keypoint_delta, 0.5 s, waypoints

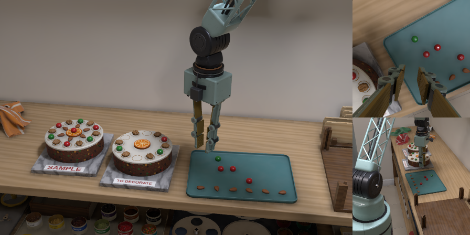R 88 773 1244, -1 100 0, 75 1 -66, 31. Camera 883, 0 48 88, 100 0 0

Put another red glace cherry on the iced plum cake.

R553540502507501504500500496
